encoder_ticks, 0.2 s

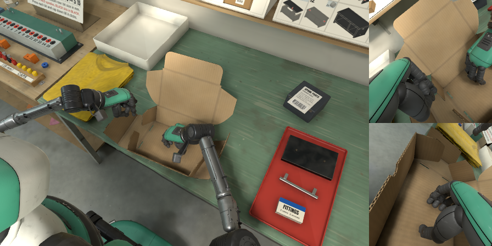R joints 51 31 -57 90 77 -66 -44, 476 -23 17, 1 1 -100, 8 100 1, 45, tips 15 17 124, 21 77 125, 4 76 125, -13 76 122, -27 78 110. L joints 33 53 -34 132 37 -70 46, 465 132 150, 13 -17 -98, -96 20 -16, 0, tips 21 -44 80, 17 -48 124, 6 -43 75, -10 -40 66, -23 -38 59. Torso joints 260. Base. Camera 141 -317 838, 45 33 -83, 51 -86 -6
2626,2399,1401,3071,2924,1300,1548,45,15,17,124,21,77,125,4,76,125,-13,76,122,-27,78,110,2419,2655,1667,3545,2474,1248,2571,0,21,-44,80,17,-48,124,6,-43,75,-10,-40,66,-23,-38,59,260,0,0,2048

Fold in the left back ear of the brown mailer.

2619,2396,1397,3059,2922,1307,1538,43,15,20,125,21,79,126,4,76,125,-13,76,122,-27,79,110,2501,2608,1613,3539,2473,1125,2536,0,21,-44,81,17,-47,125,6,-44,75,-10,-40,66,-22,-38,59,260,0,0,2048
